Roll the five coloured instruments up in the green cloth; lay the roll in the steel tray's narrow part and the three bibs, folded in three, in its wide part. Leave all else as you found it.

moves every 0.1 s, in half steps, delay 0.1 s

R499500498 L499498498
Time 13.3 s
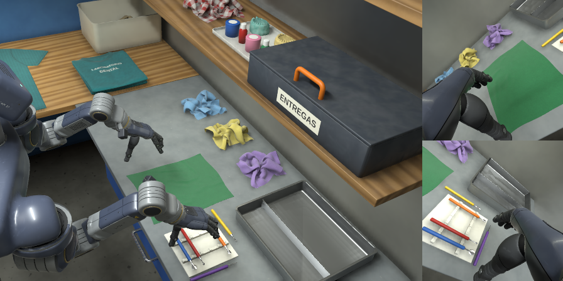C538 R501746454500600500589500545096t515488623i521606624m504606625r487607622l472604602e423746448 L458742536500600500411500455096t515512623i521394624m504394625r487393622l472396602e377737550

hold
Ri501500500r500489501l500498501
Ri502500500m501500500r500458494l502476507
Rm502500500r502436467l506446496
Rm502500500r503448447l507438468
Ri501500500r502475456l504461454
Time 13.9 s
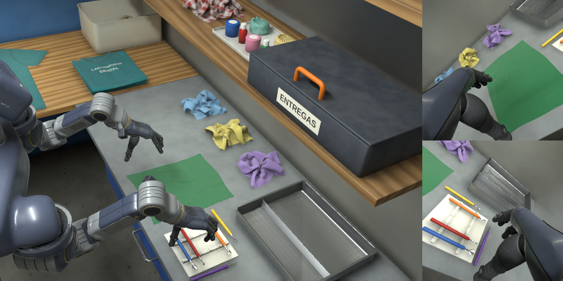C538 R501746454500600500589500545096t515488623i523605624m505606625r488551604l476564606e423746448 L458742536500600500411500455096t515512623i521394624m504394625r487393622l472396602e377737550

Rl502488462
hold
Rt500501500i500499500m500499500r500501495l501500494
R497498502t500509501i500488501m500491500 L494498506
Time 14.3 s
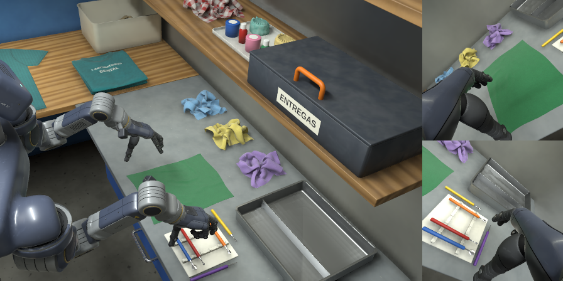C538 R501746454500600500589500545096t515488623i524605624m506606625r490539571l479539562e423746448 L458742536500600500411500455096t515512623i521394624m504394625r487393622l472396602e377737550

R492500510500498500500t500511501i500485501m500488500l500500499 L488500519
R486502520t500515501i500487500m500488500 L481500535
R484504528502498499500t500513500i500489500m500488500 L472498547
R485508530502496499500t500513500i500488500m500488500 L469500553
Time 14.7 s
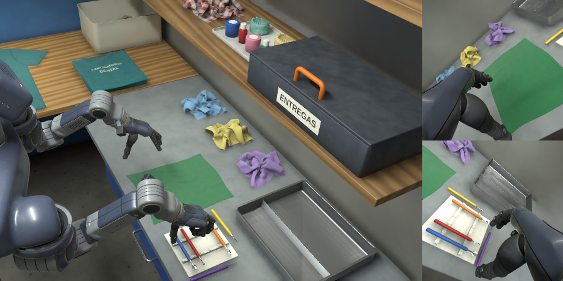C538 R499747457500600500589500546075t515501624i524590625m506594625r490540567l479539560e420747446 L455742542500600500411500455096t515512623i521394624m504394625r487393622l472396602e370738548

R486514527500496500500t500514500i500487500m500488500 L468500556e457502490
R486518524t500513500i500488500m500488500 L468500556e460498491
R487518522500498500500t500511500i500488500m500488500 L467500554e464500491
R487520517t500509500i500488500m500488500 L469500553e469500491
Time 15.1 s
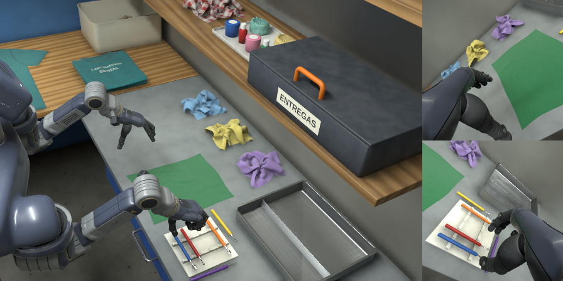C538 R496750464500600500588500548044t515517624i524575625m506579625r490540567l479539560e416749443 L448743555500600500411500455096t515512623i521394624m504394625r487393622l472396602e362739546

R490522515t500509500i500495500m500488500 L467500554e472500491
R493524511t500508500i500495500m500495500 L467502554e474498492
R495526508t500503500m500495500 L467502554
R495532508t500499500i500499500m500499500 L467500554
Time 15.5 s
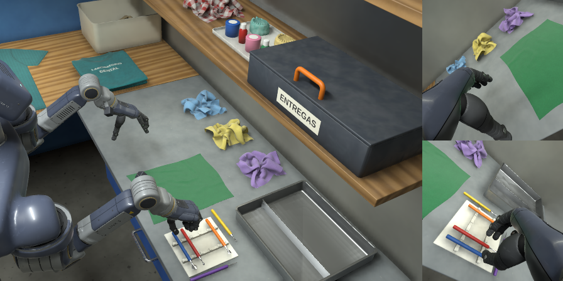C538 R494755467500600500588500548024t515527624i524566626m506567625r490540567l479539560e414752439 L441744568500600500411500455096t515512623i521394624m504394625r487393622l472396602e356738544

R496542505t501506498i500496499m500494498r500500498l500500499 L466502553
R497544502502498499500t500501500i500499500m500499500r500500499l501500500e490518467 L469502546
R498542501t500507499i500496499m500497499r500500499l500500499 L472502540
R498534501t501511497i499495498m500496498r500500497l501500497 L479502531
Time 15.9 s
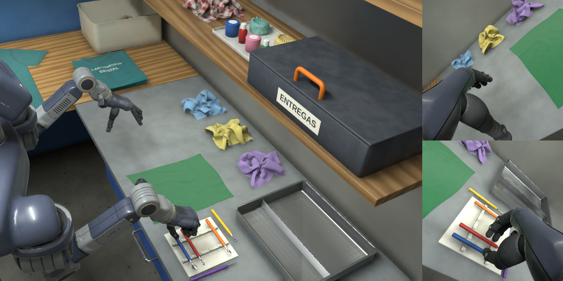C538 R494763469500600500587500549017t516530624i524563625m506563624r490540566l479539559e412755433 L435744578500600499411500455096t515512623i521394624m504394625r487393622l472396602e353738544

R499526498t500499500i500502500m500501500r500500501l500500501 L485500523
R500516496r500500501l500500501 L491500512
Rt499493502 L495498503
R499500498
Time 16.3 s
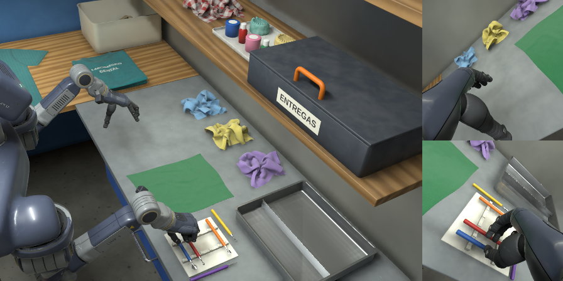C538 R494770469500600500587500549017t515531624i524564625m506563625r490540566l479539559e411758427 L431745584500600500411500455096t515512623i521394624m504394625r487393622l472396602e352737543

hold
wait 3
R498498497 L500498496
hold
L500498496
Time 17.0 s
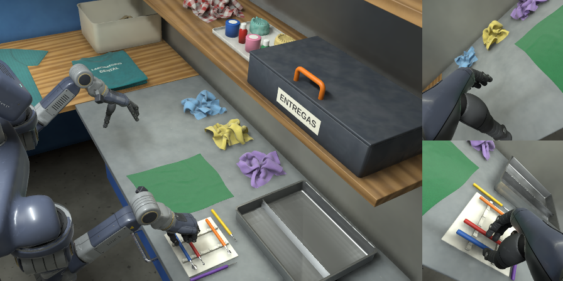C538 R493770469500600500587500549020t515529624i524564625m506564625r490540566l478539559e411758427 L431745584500600500411500455096t515512623i521394624m504394625r487393622l472396602e352737543

hold
hold
R498510497
R498520497
R500526496
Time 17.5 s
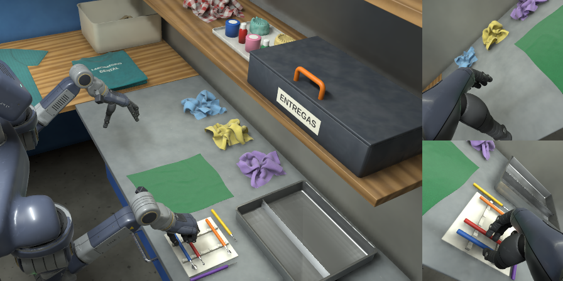C538 R493771469500600500587500549020t515529624i524564625m506564625r490540566l478539559e411759425 L431745584500600500411500455096t515512623i521394624m504394625r487393622l472396602e352737543

R499524498
R499520498
R498514497
R498506497
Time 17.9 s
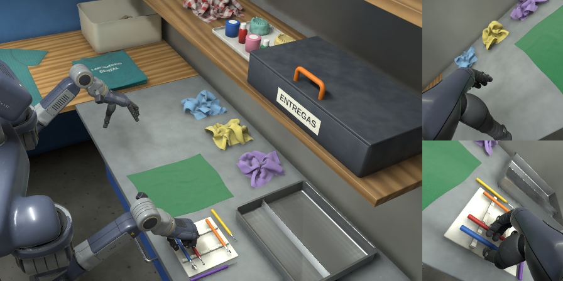C538 R493776469500600500587500549019t515529624i524564625m506563624r490540566l478539559e411760421 L431745584500600500411500455096t515512623i521394624m504394625r487393622l472396602e352737543

R499504498
Rm501502501
hold
Rt500504500i500497500m500499501
R499504498499500503500t500505500i500496500m500497501
